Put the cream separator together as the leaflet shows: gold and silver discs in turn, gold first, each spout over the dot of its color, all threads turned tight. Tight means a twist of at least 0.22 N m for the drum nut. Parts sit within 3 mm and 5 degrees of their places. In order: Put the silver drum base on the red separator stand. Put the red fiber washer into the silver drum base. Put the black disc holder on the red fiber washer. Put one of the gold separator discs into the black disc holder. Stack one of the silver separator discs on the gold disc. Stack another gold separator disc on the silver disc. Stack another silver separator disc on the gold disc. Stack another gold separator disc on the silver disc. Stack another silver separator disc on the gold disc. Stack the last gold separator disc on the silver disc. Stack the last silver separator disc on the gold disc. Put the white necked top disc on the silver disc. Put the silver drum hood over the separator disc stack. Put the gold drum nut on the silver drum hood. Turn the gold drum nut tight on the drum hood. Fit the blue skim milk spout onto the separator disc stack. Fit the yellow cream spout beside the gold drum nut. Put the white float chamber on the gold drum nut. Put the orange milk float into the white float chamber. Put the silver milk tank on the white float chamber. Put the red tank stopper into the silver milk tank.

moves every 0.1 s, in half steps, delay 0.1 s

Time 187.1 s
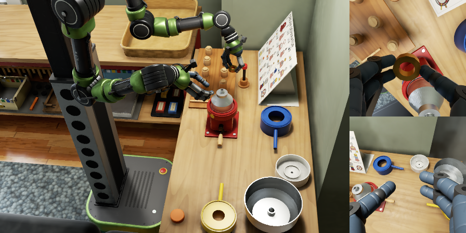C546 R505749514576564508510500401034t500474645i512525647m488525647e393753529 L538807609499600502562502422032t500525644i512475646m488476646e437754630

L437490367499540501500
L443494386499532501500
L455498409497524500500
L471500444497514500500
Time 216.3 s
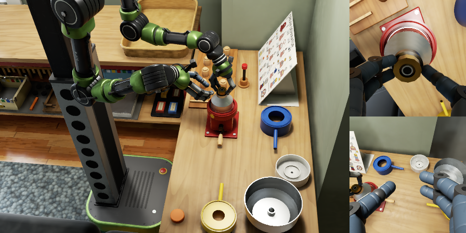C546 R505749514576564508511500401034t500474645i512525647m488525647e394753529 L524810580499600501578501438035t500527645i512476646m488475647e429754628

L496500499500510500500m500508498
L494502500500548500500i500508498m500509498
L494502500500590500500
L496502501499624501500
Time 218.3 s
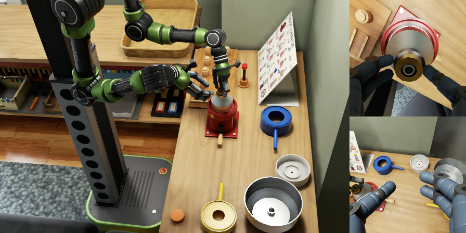C546 R505749514576564508511500401034t500474645i512525647m488525647e394753529 L524810580498600502542503409039t500529646i512473647m488473646e433754627

L499500499499440496500t500498499i500501499m500501500
L497500500499506499500t500493499i500503499m500503500
L497500500500566500500t500489497i500506498m500505498
L497502500500610500500i500507498m500507498
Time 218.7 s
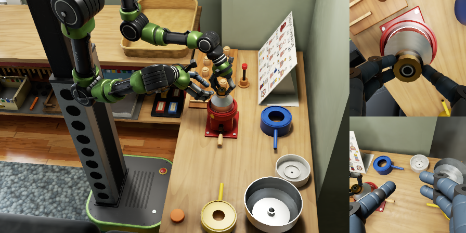C546 R505749514576564508511500401034t500474645i512525647m488525647e394753529 L524810579499600501576502435034t500527645i512475646m488476647e430754628

L496502499500632500500t500491497i500507498
L496500499497642500500t500491498i500507498m500507498
L494500500497648500500
L496500501497648500500
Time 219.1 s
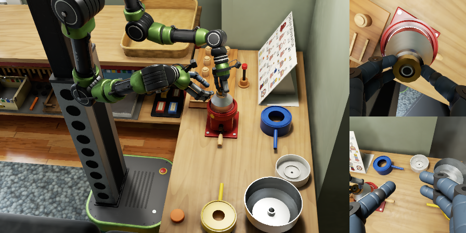C546 R506749514576564508510500401034t500474645i512525647m488525647e394753529 L524811579500600503516503401031t500525645i512477646m488477646e436754626

L496500501499648501500
L494500500499626501500t500495499i500504499m500504499
L494500500499582501500t500499500i500501500m500501500
L496500499499516501500t500501500i500499500m500499500
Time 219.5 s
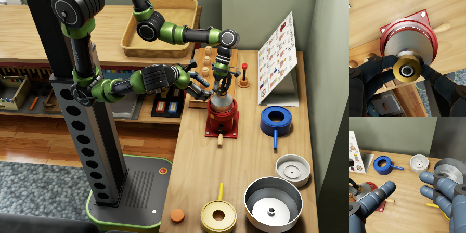C546 R505749514576564508510500401034t500474645i512525647m488525647e393753529 L524811580502600501436502423032t500525645i512477646m488477646e449751622

L497500500501444501500t500503500i500498500m500497500
L499500501500390500500t500504500i500497500m500496500
L497500503500362500500t500504500i500496500m500496500
L497500500499354499500
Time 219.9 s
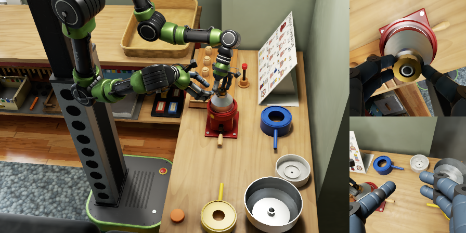C546 R506749514576564508511500401034t500474645i512525647m488525647e393753529 L524810579501600502448502415038t500529645i512474646m488474646e447751623

L497500500499352499500i500497500m500497500
L499500499499354499500t500496500i500505500m500505500
L500502500499358499500i500505500m500505500
L501500499499376496500t500496500
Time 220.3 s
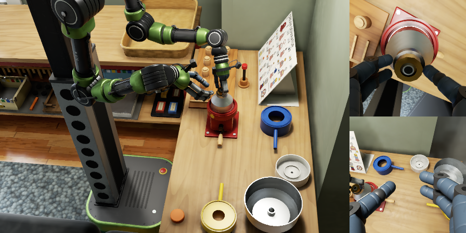C546 R505749514576564508511500401034t500474645i512525647m488525647e393753529 L524810580498600502532503405042t500530645i512472646m488471646e434754627

L499500499499416496500t500501500i500505500m500505500
L497500500500470497500t500498500i500501500m500501500
L496500499499536499500t500494498i500503499m500504499
L496502499500588500500t500489497i500506498m500507498
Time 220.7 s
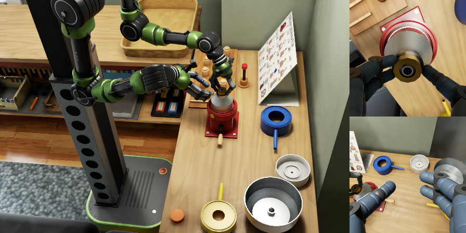C546 R505749514576564508511500401034t500474645i512525647m488525647e394753529 L524810580499600501577502436035t500528645i512476647m488476647e429754628

L497502500500624500500t500492498m500506498
L497502500500640500500
L496500499497646500500m500505499
L496500499497648500500t500492499i500506499
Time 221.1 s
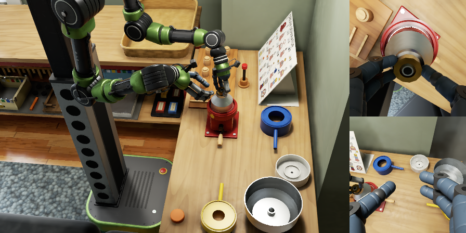C546 R506749514576564508510500401034t500474645i512525647m488525647e394753529 L524811580499600503526503403032t500526645i512477646m488477646e435754627

L496500501499648501500t500493499
L496500501499644501500t500495499i500504499m500504499
L494500500499606501500t500498499i500502499m500501499
L494500500499554501500t500501500i500499500m500499500
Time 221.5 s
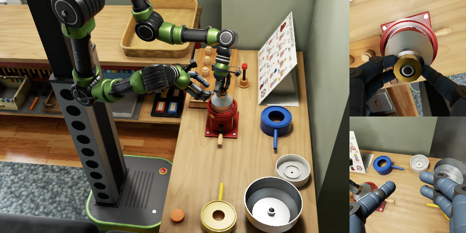C546 R505749514576564508510500401034t500474645i512525647m488525647e393753529 L524811580502600502443503418032t500526645i512477646m488477646e447751623

L496500501500476503500t500502500i500498500m500498500
L497500500501412501500t500504500i500497500m500497500
L497500500500372500500t500504500i500496500m500496500
L497500500499356499500t500503500m500497500
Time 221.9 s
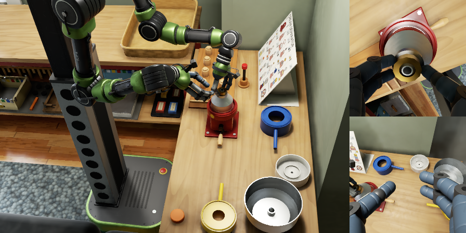C546 R506749514576564508511500401034t500474645i512525647m488525647e393753529 L524811579501600502440502420037t500528645i512474646m488475646e448751622

L499500501499352499500i500497500m500496500
L499502501499352499500t500497500i500503500m500503500
L500502500499356499500t500496500i500505500m500504500
L499502499500362497500t500496500
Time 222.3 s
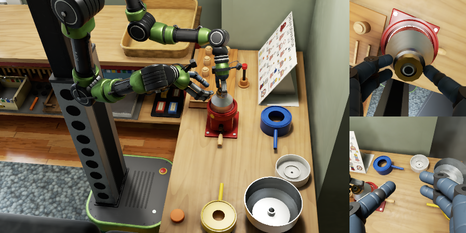C546 R505749514576564508511500401034t500474645i512525647m488525647e393753529 L524811580499600502521503402042t500530645i512471646m488471646e436754627

L500500497499396496500t500501500i500504500m500504500
L499498499499442496500t500501500i500501500m500501500
Lt500497500i500502500m500502500
L497500500t500491499i500505499m500505499
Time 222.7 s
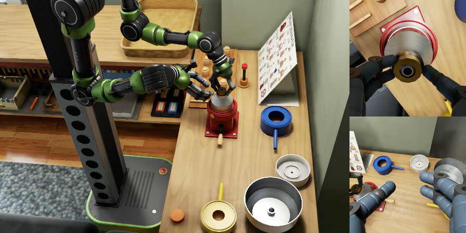C546 R505749514576564508511500401034t500474645i512525647m488525647e394753529 L524811580499600501576502435036t500529645i512476646m488476646e430754628

Lt500489497i500508498m500507498
Lt500494498i500505498m500505498
Lt500493498i500507498m500507498
hold
L497500500500530500500
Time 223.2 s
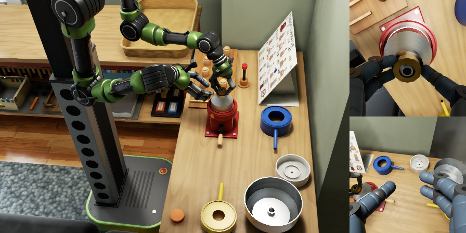C546 R506749514576564508511500401034t500474645i512525647m488525647e394753529 L524811579499600501578501437032t500526645i512477646m488476646e429754629

L494502500500574500500
L494502500500612500500t500492498i500507498
L496502499500634500500
L496502499499644501500
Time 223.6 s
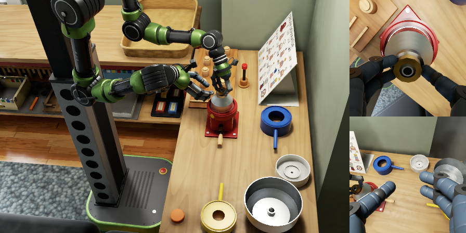C546 R505749514576564508510500401034t500474645i512525647m488525647e394753529 L524811580499600502544502410032t500526645i512477646m488477646e432754628

L497500500497648500500t500491498i500508498m500506499
L497500500497648500500t500490498m500507499
L497500500499648501500i500509498
L494500500499622501500t500495499i500504499m500503499
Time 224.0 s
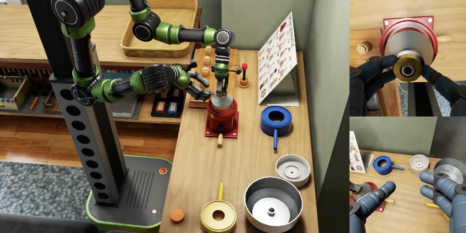C546 R506749514576564508510500401034t500474645i512525647m488525647e394753529 L524811580501600502460502408031t500526645i512477646m488478646e443752624

L494500500499578501500t500500499i500500499m500500499
L496500499499512501500t500502500i500499500m500498500
L497500500501446501500t500503500i500498500m500498500
L497500500500400500500t500504500i500497500m500497500
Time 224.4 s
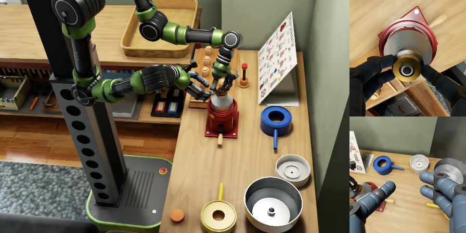C546 R506749514576564508511500401034t500474645i512525647m488525647e393753529 L524811579501600501429501430035t500527645i512475646m488475646e450750621

L497502500500380500500t500504500i500496500m500497500
L497502500500374500500t500502500
L499500501500372500500i500497500m500497500
L499500501499372499500t500496500i500505500m500504500
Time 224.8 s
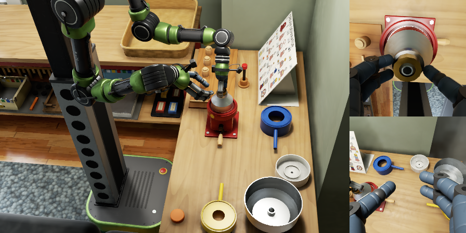C546 R505749514576564508511500401034t500474645i512525647m488525647e393753529 L524811579500600502490502401042t500531645i512471646m488473646e442753625

L499502501500372497500i500505500
L499502499499396496500
L497500497497434497500t500501500i500505500m500504500
L496500499499494499500t500499500i500501500m500501500
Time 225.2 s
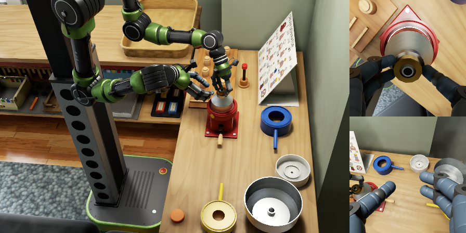C546 R505749514576564508510500401034t500474645i512525647m488525647e394753529 L524811579499600502556502417036t500528645i512475646m488475646e432754628

L496502501500554500500t500495499i500503499m500503499
L497502500500600500500t500492498i500505498m500505498
L497500500500622500500
L497500500497628500500t500491498i500506499m500506499
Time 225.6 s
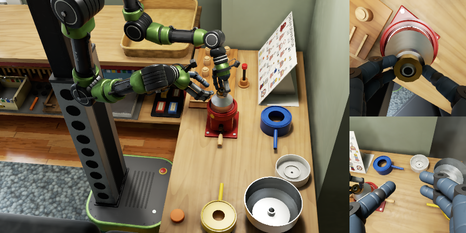C546 R505749514576564508511500401034t500474645i512525647m488525647e394753529 L524811580499600502528502404033t500527645i512477646m488477646e434754627

L496500499497628500500t500491498
L496500499499628501500t500491498i500507498m500507499
L496500501499628501500i500508498
L496498501499606501500m500508498
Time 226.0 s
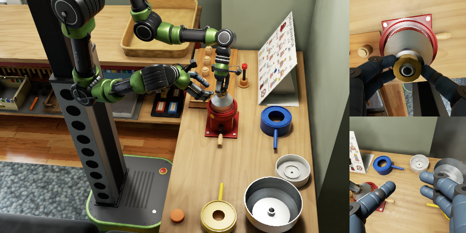C546 R505749514576564508511500401034t500474645i512525647m488525647e393753529 L524811579501600502454502411032t500526644i512476646m488477646e444752624

L497498500499564501500m500507498
hold
L497500497500508500500
hold
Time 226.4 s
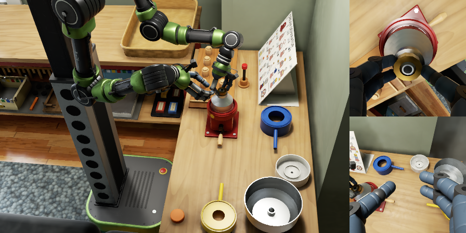C546 R506749514576564508511500401034t500474645i512525647m488525647e393753529 L524811580501600501425501434032t500526644i512476647m488477646e451750621

hold
L497500497500502500500t500494499i500507498m500505499
L497500497500494500500t500498500i500503500m500502500
L499500499501454499500t500501500i500499500m500499500
L499500499501408499500t500502500i500498500m500498500
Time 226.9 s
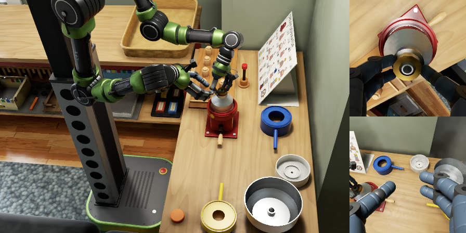C546 R505749514576564508511500401034t500474645i512525647m488525647e393753529 L523811580501600501425501434033t500526645i512475647m488477647e451750621

L499502499501374499500t500504500i500497500m500497500
L497500500499370499500t500504500i500496500m500496500
L497500500496406499500
L497500500497450497500t500497501i500505500m500505500
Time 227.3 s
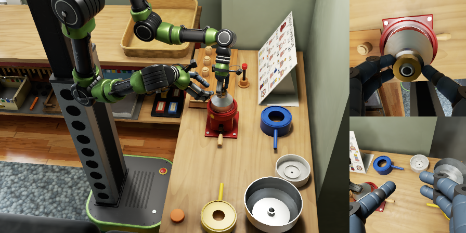C546 R505749514576564508511500401034t500474645i512525647m488525647e393753529 L524811579500600503476503403040t500530645i512472647m488473647e442752624

Li500506500m500505500
Li500506500m500505500
L499502499500500500500t500495500i500501500m500501500
L497502500t500494498i500505498m500505498
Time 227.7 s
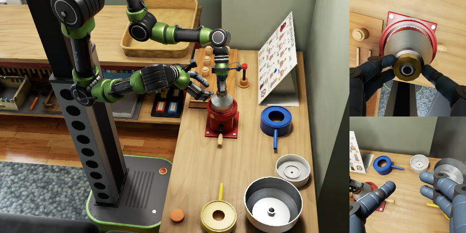C546 R505749514576564508510500401034t500474645i512525647m488525647e394753529 L524811579500600501498501400035t500528646i512475647m488476647e439753626

Lt500484495i500513496m500513496
Lt500476490i500521493m500521493
Lt500474489i500523492m500523492
L497500500500502500500t500474489
L497500500500516500500
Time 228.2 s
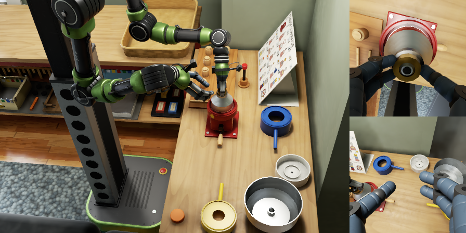C546 R505749514576564508511500401034t500474645i512525647m488525647e394753529 L524811579500600502498502400031t500525645i512476647m488477646e439753626

L497500500500530500500
L499500501499542499500i500523492
L499500501499546499500
L500500500497548500500
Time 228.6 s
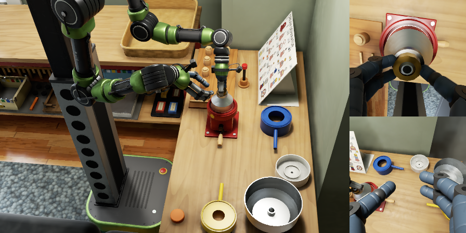C546 R505749514576564508511500401034t500474645i512525647m488525647e394753529 L523811579500600502484502401030t500524644i512476647m488478646e441753625

L500500500497546500500
L501500499499534499500i500525491
hold
hold
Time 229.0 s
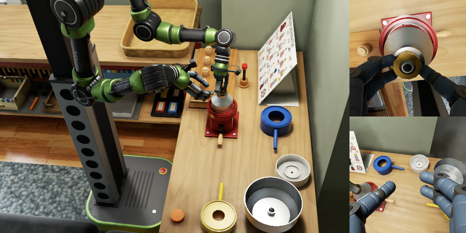C546 R505749514576564508511500401034t500474645i512525647m488525647e394753529 L523811580500600502461502408030t500524644i512475647m488479646e444752624

hold
hold
L506500497499476499500t500476490m500519493
L506500497499454499500
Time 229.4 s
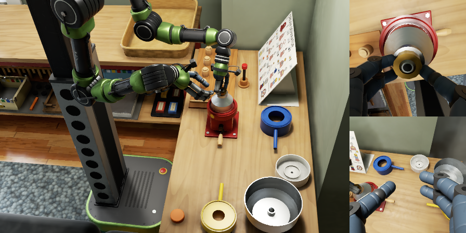C546 R505749514576564508511500401034t500474645i512525647m488525647e394753529 L523811580500600502459502409030t500524644i512475647m488479646e445752624

L503500497499456499500
L500502497499474499500t500482494i500519494m500515495
L497502500t500494498i500507498m500505498
Lt500501500i500499500m500499500
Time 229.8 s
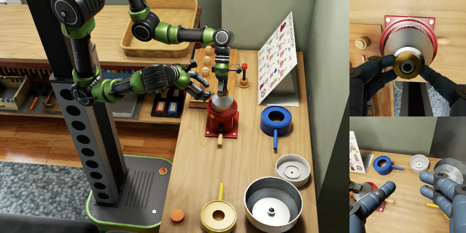C546 R506749514576564508510500401034t500474645i512525647m488525647e394753529 L524811579500600502480502402030t500524644i512475647m488478646e442753625

Lt500502500i500498500m500498500
L499500499t500503500i500497500m500496500
L503484497503508500500t500504500i500496500m500496500
L510468493508518500500t500509501i500493500m500489500
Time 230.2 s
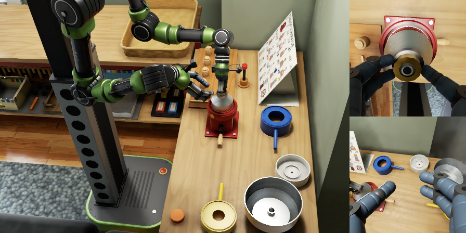C546 R505749514576564508510500401034t500474645i512525647m488525647e394753529 L524811579500600502480502402037t500527644i512472647m488475646e442753625

L524462481516536498500t500507501
L539466471523548497500m500494500
L549474464527558495500
L552480461530562492500
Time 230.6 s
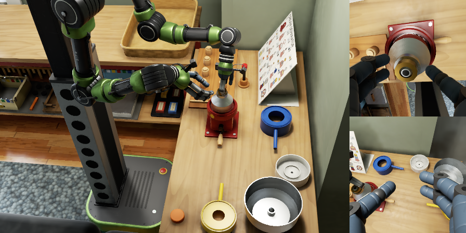C546 R505749514576564508510500401034t500474645i512525647m488525647e394753529 L529805576503599511460511409051t500535645i512466647m488466646e449751621

L550484462530564490500
L548488465527564487500t500496500i500505499m500504500
L546490467524564484500t500495500i500506499m500505500
L545492468524564481500t500495500m500505500
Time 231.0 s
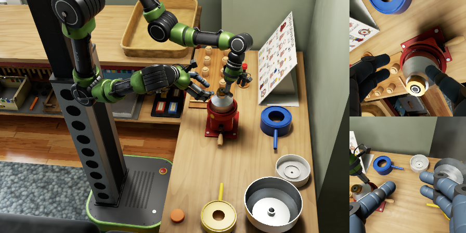C546 R506749514576564508510500401034t500474645i512525647m488525647e393753529 L539802570516596525431529433048t500533645i512468647m488468646e461745611

L545492468521564478500t500495500i500505500m500505500
L545494468519564477500t500498500i500501500m500501500
L546496470517564474500t500493498i500505499m500505499
L546496470515564473500t500498500i500502500m500503500
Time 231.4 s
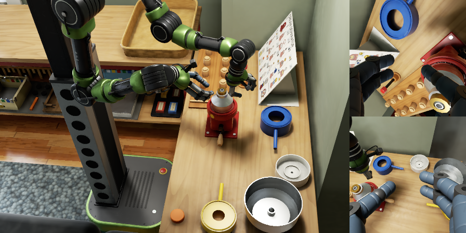C546 R505749514576564508510500401034t500474645i512525647m488525647e393753529 L548801564538589526417545468038t500528645i512473646m488472646e465741605

L546498470511564472500t500493498i500505499m500506499
L548498471509564470500t500501501i500500501m500500501
L550498471507562470500
L552498470504562470500
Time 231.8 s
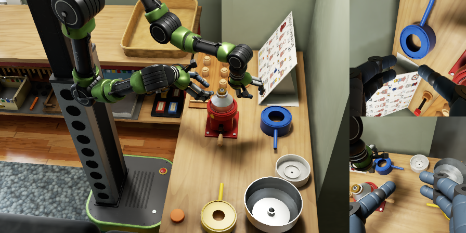C546 R505749514576564508511500401034t500474645i512525647m488525647e393753529 L557800559560579513420560503031t500524645i512476646m488476646e464741602

L549498472501554473500
L542500477498546479500
L527500484497530486500
L513500493498514493500
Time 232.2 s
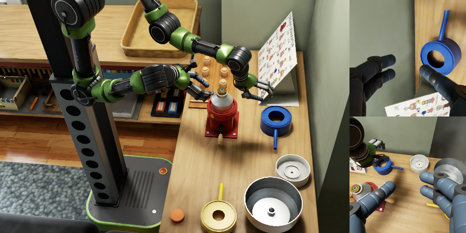C546 R505749514576564508511500401034t500474645i512525647m488525647e393753529 L566800553572570493434570527034t500526646i512475647m488475647e463742603

hold
hold
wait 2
R496508501 L496506501
R496520501e528522483 L496516501e528498485
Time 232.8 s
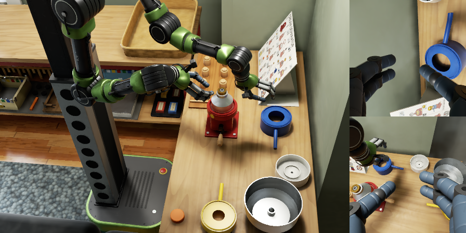C546 R505749514576564508511500401034t500474645i512525647m488525647e393753529 L567800552573568491436572529034t500526646i512475647m488475647e464742603

R496534501e529538481 L496530501e528512485
R497546500e529552481 L496544501e528528485
R497556500e525556483 L497556503e528532485
R497566500e522556486 L497564503e530532487
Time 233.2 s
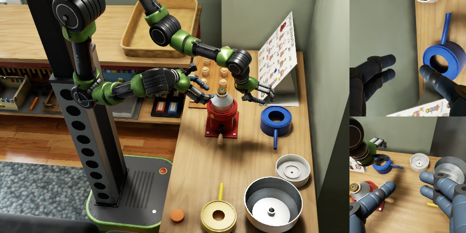C546 R505754514576564508510500401034t500474645i512525647m488525647e393757530 L567804552573568491436572529034t500526646i512475647m488475647e464746603

R496564501e522556486 L497560503e530532487
R496558501e525556483 L496554501e528532485
R496554501e527556481 L496552501e528532485
R496554501e527558481 L496552501e528532485
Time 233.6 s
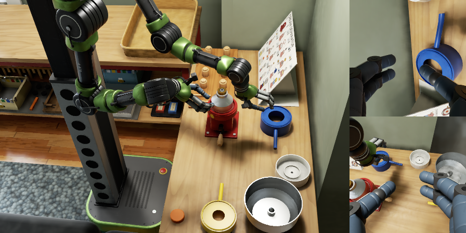C546 R505764514576564508510500401034t500474645i512525647m488525647e393766530 L567815552573568491436572529034t500526646i512475647m488475647e464755603

R497552500e528558483 L497550503e528534485
R497552500e528558483 L497550503e527534487
R497552500e528558483 L497550503e527534487
R496552501e525558483 L496552501e527534487
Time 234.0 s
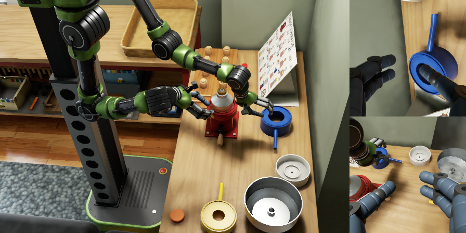C546 R505773513576564508510500401034t500474645i512525647m488525647e393775530 L567824552573568491436572529034t500526646i512475647m488475647e464764603

R497552503e525558483 L496552501e527534487
R497554503e525558483 L496552501e527534487
R496554501e525558483 L497552503e527534487
R497554500e525558483 L497552503e527534487
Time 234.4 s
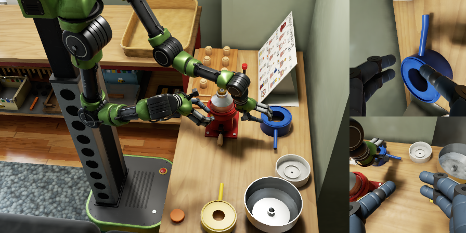C546 R505782514576564508510500401034t500474645i512525647m488525647e393784530 L567833552573568491436572529034t500526646i512475647m488475647e464773603

R497554500e525556483 L497552503e527534487
R497550500e528556483 L496548501e525534488
R496540501e529558481 L496538501e525534488
R496526501e529544481 L496526501e525522488
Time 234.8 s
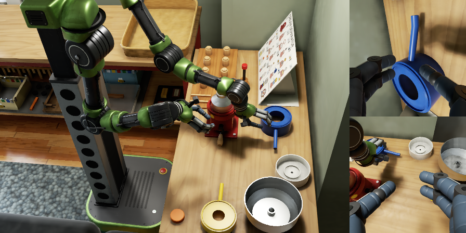C546 R505791514576564508510500401034t500474645i512525647m488525647e393793530 L567842552573568491436572529034t500526646i512475647m488475647e464781603

hold
L499504501
hold
hold
